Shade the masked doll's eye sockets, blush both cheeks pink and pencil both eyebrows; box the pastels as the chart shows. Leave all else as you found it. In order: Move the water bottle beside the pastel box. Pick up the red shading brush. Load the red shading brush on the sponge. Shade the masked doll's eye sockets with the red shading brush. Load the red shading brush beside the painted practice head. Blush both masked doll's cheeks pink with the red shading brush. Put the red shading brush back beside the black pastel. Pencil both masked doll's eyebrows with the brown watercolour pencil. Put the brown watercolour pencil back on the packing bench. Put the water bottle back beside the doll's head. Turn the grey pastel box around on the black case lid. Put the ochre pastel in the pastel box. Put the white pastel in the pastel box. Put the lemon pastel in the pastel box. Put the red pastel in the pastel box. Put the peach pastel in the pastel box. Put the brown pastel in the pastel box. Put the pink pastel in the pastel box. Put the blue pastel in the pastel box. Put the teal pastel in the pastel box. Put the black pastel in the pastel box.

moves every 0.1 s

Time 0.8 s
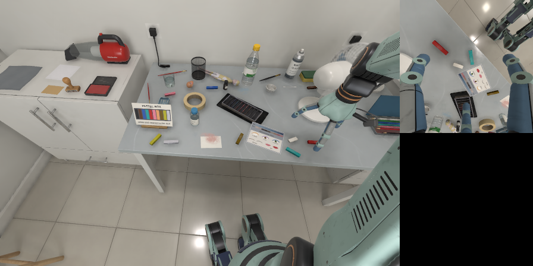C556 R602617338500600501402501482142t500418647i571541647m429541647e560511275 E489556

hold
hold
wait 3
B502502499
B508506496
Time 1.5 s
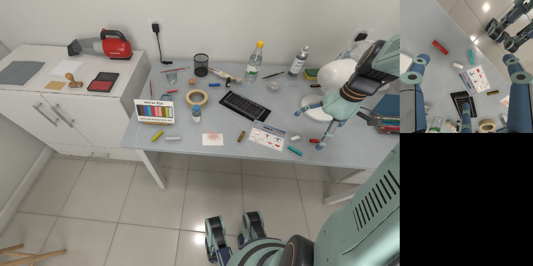C556 R603617337500600501401501483142t500418647i571541647m429541647e560511275 E490556

B517511491
B525517486
B532522482
B538526479
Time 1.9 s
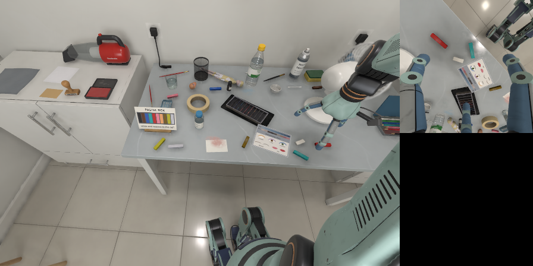C556 R603617338500600501401500483142t500418647i571541647m429541647e560511275 E490556

B544529477
B548532474
B551533472
B552534471
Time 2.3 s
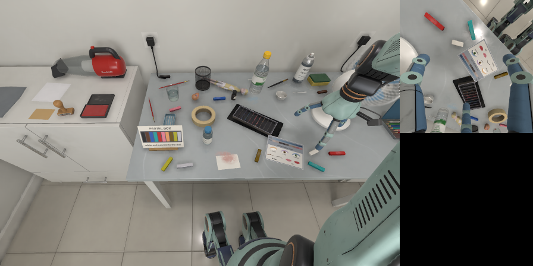C556 R603617337500600501401501483142t500418647i571541647m429541647e561511275 E490556

B552534472
B551534473
B549533473
B545530475
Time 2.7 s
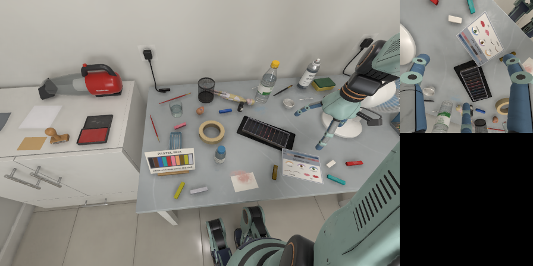C556 R603617337501600501401501483142t500418647i571541647m429541647e561511275 E490556

B539526479
B533522482
B526517486
B518512490
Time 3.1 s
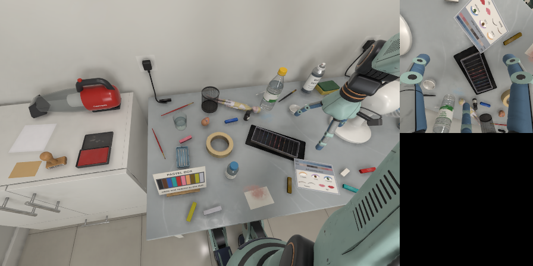C556 R603617337501600501401501483142t500418647i571541647m429541647e561511275 E490556

B510507494
hold
hold
hold
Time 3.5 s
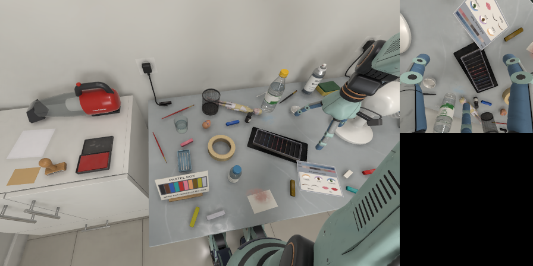C556 R603617337501600501401501483142t500418647i571541647m429541647e561511275 E490556

hold
hold
R490496496500499500500t500511500i491495500m509495500
R479491492500497500500t500512500i490494500m510494500
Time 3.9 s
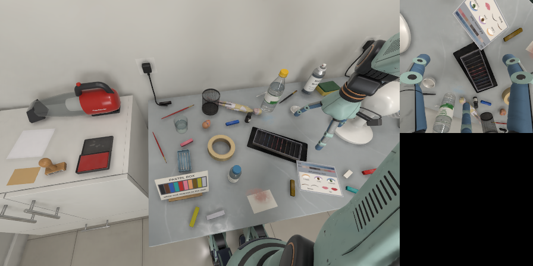C556 R601617337500600501402501482142t500421647i568539647m432539647e560510274 E490556

R468484494500495500500t500510499i491495499m509495499
R463479502500493500500t500507499i491495499m509495499
R468477521499492500500t500506500i490495500m510495500
R478477542499492501500t500506500i489494500m511494500
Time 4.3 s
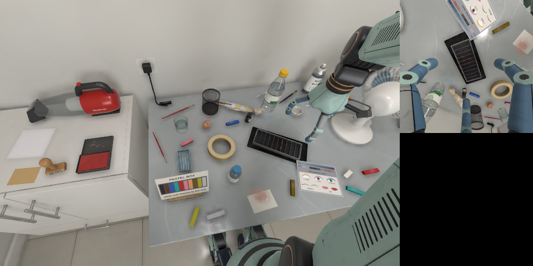C556 R588608339501600501404501473113t500434646i555532646m445532646e554508268 E490556

R484479553499493501500t500506500i489494500m511494500
R486480555500493501500t500507500i490494500m510494500
R489483554500494501500t500508500i490494500m510494500
R493486557501496500500t500508500i491494500m509494500
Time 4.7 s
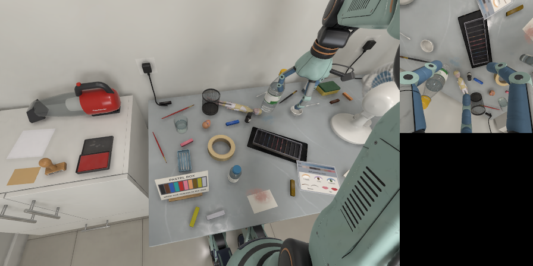C556 R581599362500600499407500463088t500443647i542525647m458525647e557514283 E490556

R497490559501497500500t500509500i496497500m504497500
R498491558501497501500t500509500i496498500m504498500
R499492553501497501500t500511500
R500493548501497500500t500505500i491495499m509495499
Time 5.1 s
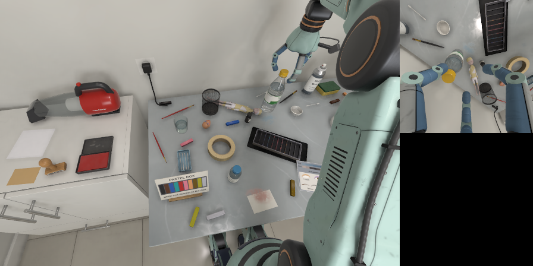C556 R580595386500600500409500459071t500454647i537521647m463521647e561529302 E490556

R501496535t500503500i499499500m501499500
R501498523t500507499i492495498m508495498
R500498511t500502500i503502500m497502500
R500499504
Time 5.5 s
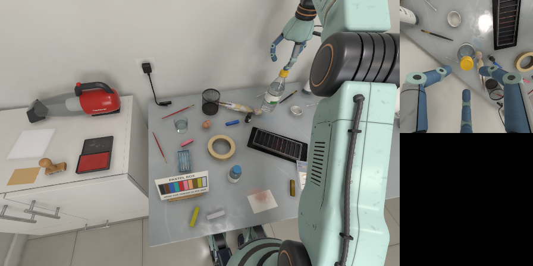C556 R580593397500600500409500458058t500461646i531518646m469518646e563542313 E490556

Ri505503501m495503501
hold
hold
R503509497
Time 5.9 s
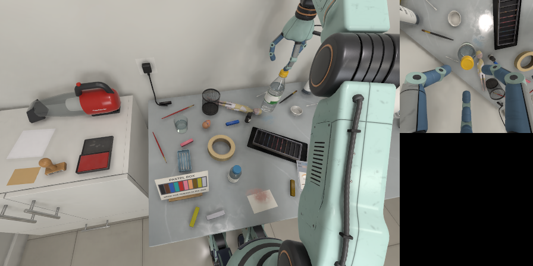C556 R580593397500600500409500458066t500459647i535521646m465521647e563542313 E490556

R506518493
R507522493500499500500
R505522495
R503520498
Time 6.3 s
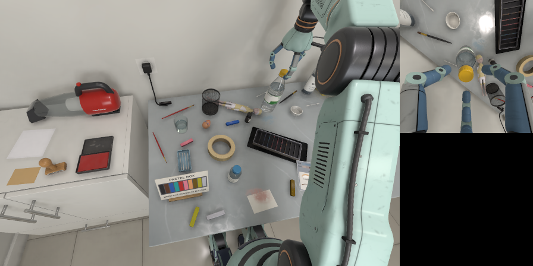C556 R582602395500600500410500457066t500459647i536521647m464521647e563539310 E490556

R501516499
R500509499
hold
hold
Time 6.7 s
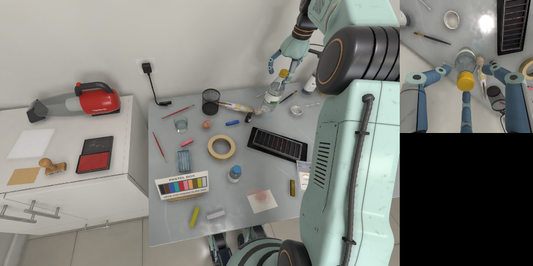C556 R583606395500600500410500457066t500459647i536521647m464521647e563539310 E490556

hold
Rt500506500i495497500m505497500
Rt500512500i490494500m510494500
Rt500512500i490494500m510494500
Rt500512500i490494500m510494500
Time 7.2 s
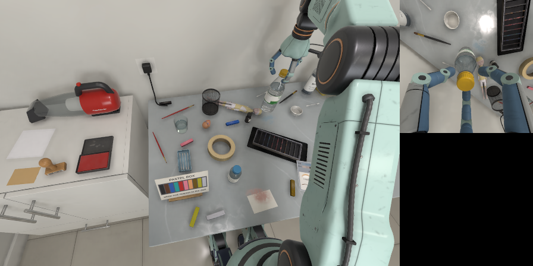C556 R583606395500600500410500457047t500469647i528516647m472516647e563539310 E490556

Rt500512500i490494500m510494500
Rt500512500i490494500m510494500
Rt500502499i498499499m502499499
Rt500504497i494496496m506496496
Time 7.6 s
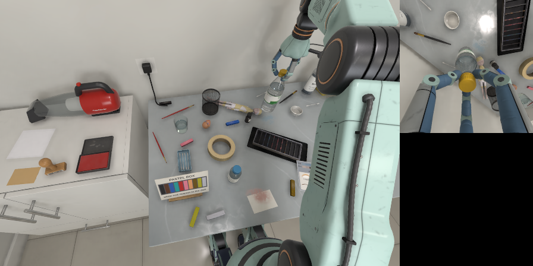C556 R583606395500600500410500457025t500481647i519511647m482510647e563539310 E490556

Rt500508495i488493493m512493493
Rt500512494i484491491m515491491
Rt500508496i490494495m509495495
hold
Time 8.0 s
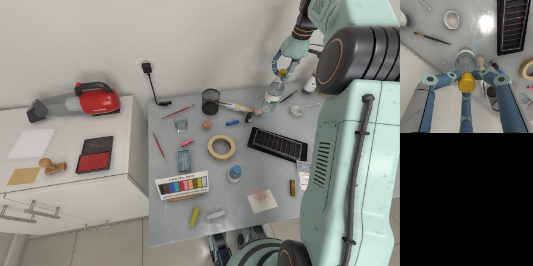C556 R583606395500600500410500457021t500482645i516510645m485508644e563539310 E490556

hold
hold
hold
hold
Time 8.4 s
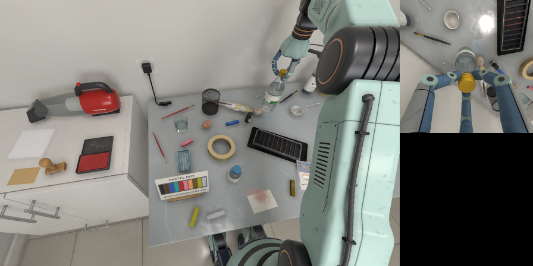C556 R583606395500600500410500457021t500481645i516510645m484509644e563539310 E490556

hold
R501491499
R503484498
R509484492t500509496i490493494m510495495
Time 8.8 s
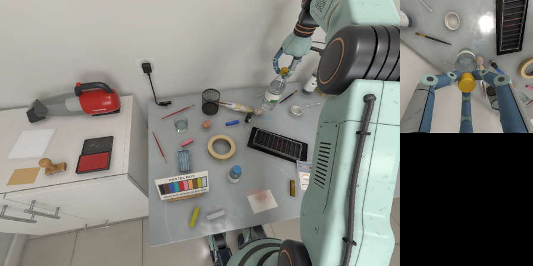C556 R583603394500600500410500457021t500481645i516510645m484509644e564538310 E490556

R516489486t500510495i488492493m512494494
R523492480t500512494i485491491m514492492
R526496476t500513494i484490491
R527498475
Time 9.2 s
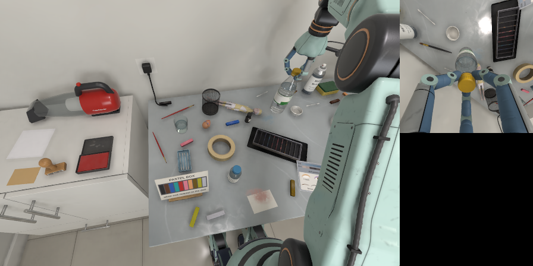C556 R592600386500600500410500457020t500482645i516509644m485508644e566532304 E490556

R528499475m514492492
R528499475
R527499476
R523501479
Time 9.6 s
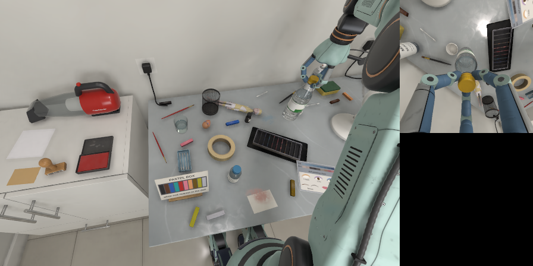C556 R604601376500600500410500457020t500482645i516509645m485508644e569526297 E490556

R518504484
R510507491
R504509496
hold
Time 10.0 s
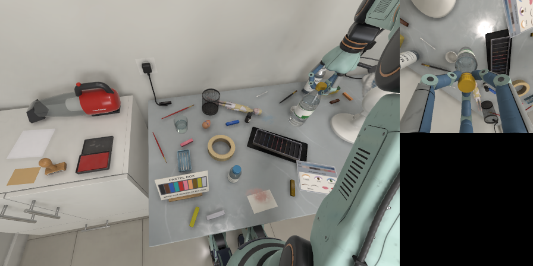C556 R609604371500600500410500457020t500482645i516509645m485508644e570525295 E490556

R500501500
hold
hold
hold
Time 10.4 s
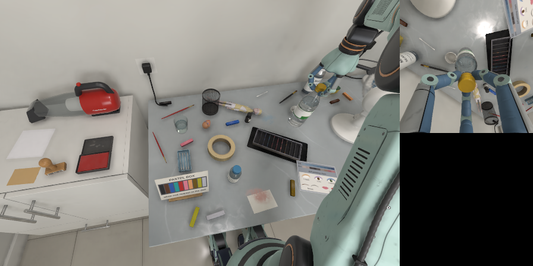C556 R609605371500600500410500457020t500482645i516509645m485508644e570525295 E490556

R500499500
R500500499
hold
R500500500
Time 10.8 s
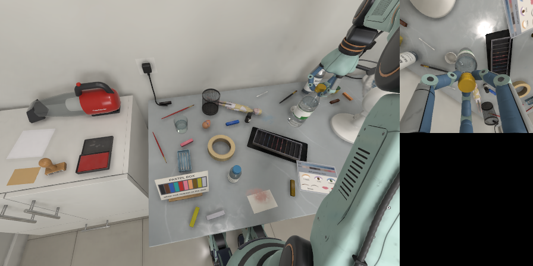C556 R609605371500600500410500457020t500482645i516509645m485508644e570525295 E490556

R500501500
R500502500
hold
R500501499
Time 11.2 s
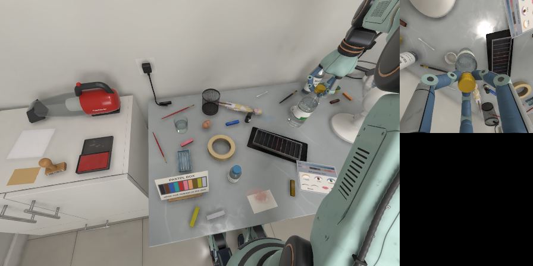C556 R609606371500600500410500457020t500482645i516509645m485508644e571525295 E490556

R500501499
R500501500
R500499500
hold
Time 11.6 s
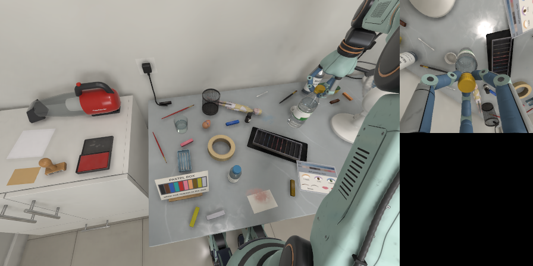C556 R609606371500600500410500457020t500482645i516509645m485508644e571525296 E490556

hold
hold
hold
hold
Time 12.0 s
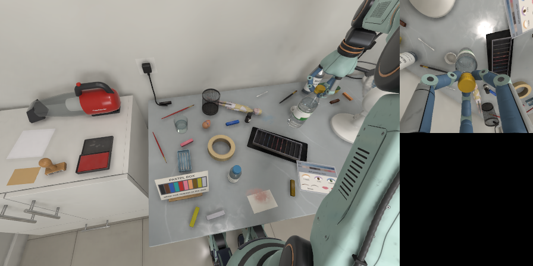C556 R609606371500600500410500457020t500482645i516509645m485508644e571525295 E490556

R500500500t500508496i491494495m509494495
Rt500501499i498499499m502499499
Rt500498500i501501500m499501500
Rt500497500i503502500m497502500
Rt500492500i507504500m493504500
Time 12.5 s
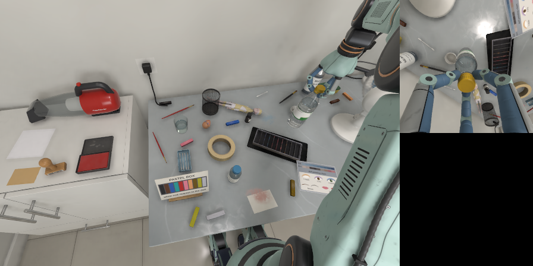C556 R609606371500600500410500457025t500479645i518510645m483509644e571525296 E490556

Rt500484501i514508501m484510502
Rm485510502
Rt500491501i508505501m491506501
Ri504502501m497502501
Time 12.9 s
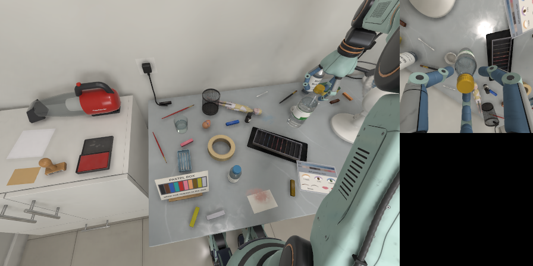C556 R609606371500600500410500457056t500464646i531518646m468519646e571525296 E490556

hold
hold
hold
hold
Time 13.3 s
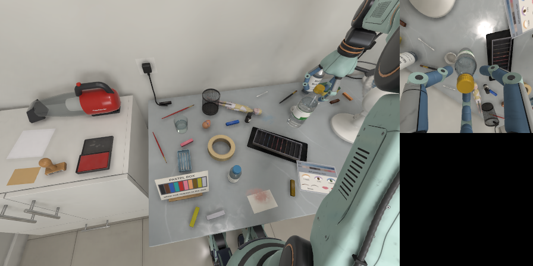C556 R609606371500600500410500457059t500463646i532518647m467519647e571525296 E490556

hold
hold
R500501500
hold
hold
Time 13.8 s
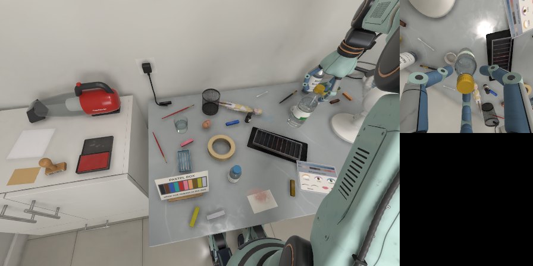C556 R609607371500600500410500457059t500463646i532518647m468519647e571525296 E490556

hold
Rt500498500i501501500m499500500
Rt500489503i509505502m491505502
Rt500476504i522513503m478513503
Rt500463501i531518501m468518501
Rt500468497i529517498m473515498
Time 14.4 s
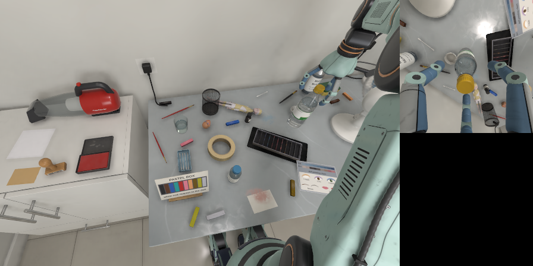C556 R609607371500600500410500457107t500438651i552530650m447531650e571525296 E490556

Rm482510496
Rt500492497
Rt500497499i503502499
hold
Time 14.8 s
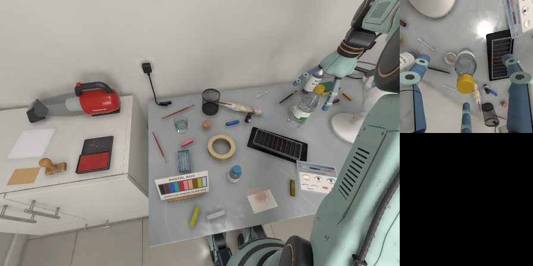C556 R609607371500600500410500457142t500418646i570541647m430540647e571525296 E490556

hold
R500488500
R498478501500501500500t500506500i495497499m506497500
R486478507500505500500t500513500i490494499m511494500
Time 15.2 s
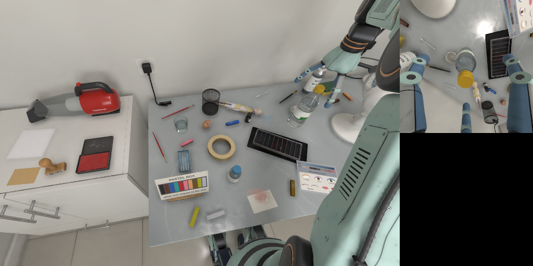C556 R609602371500600500409500458142t500419647i569540647m431540647e570525295 E490556

R472486514501511501500t500512500i491495500m510494500
R459495519501516501500t500510500i490494500m510494500
R450503522502519501500t500506500i490494500m510494500
R446506523502520501500t500505500i490494500m510494500
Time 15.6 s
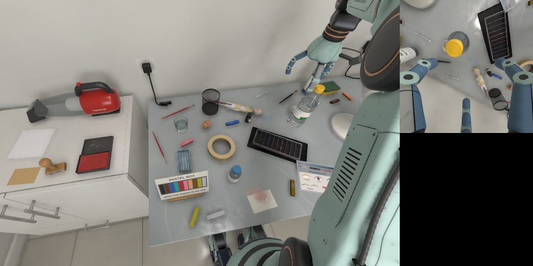C556 R593599379500600502402500478113t500434647i556532647m445532647e565525296 E490556

R444507523502520501500t500505500i490494500m510494500
R444507522502520501500t500506500i490494500m510494500
R445506520502521502500t500508500i490494500m510494500
R443505518502521503500t500509500i490494498m510494497
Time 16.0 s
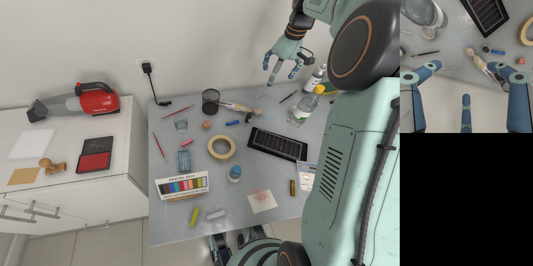C556 R568602388499600505400499509090t500441647i544525647m457525647e556527300 E490556

R443504515502521503500t500509500i490494494m510494492
R442503512502520502500t500509500i490494490m511494488
R440503510502520502500t500508500i489494488m510494489
R441502507502519503500t500512493i490495491m510495493
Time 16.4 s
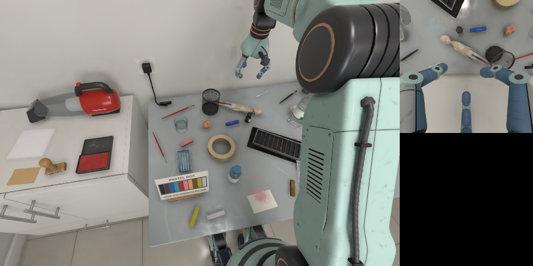C556 R543603394498600508408495539060t500453647i530517637m471516635e547530303 E490556

R442502505501519503500t500512490i491495496m509495498
R440500503501520503500t500512487i493496499m505497499
R441500501502519503500t500511492m504498500
R439500500502519503500t500509496
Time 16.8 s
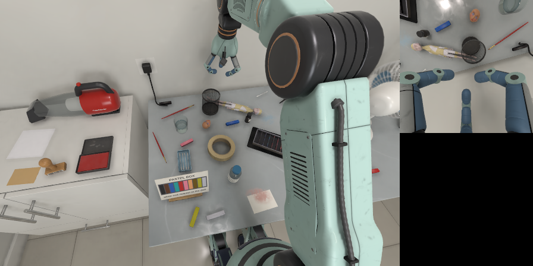C556 R517603396497599511423490563037t500469634i521512633m479512633e537533305 E490556

R440502500501519504500t500507499
R444512500501519504500t500505500
R451524500501516503500t500494502i497498499m502498499
R466540499501511502500t500502500i500499500m500499500
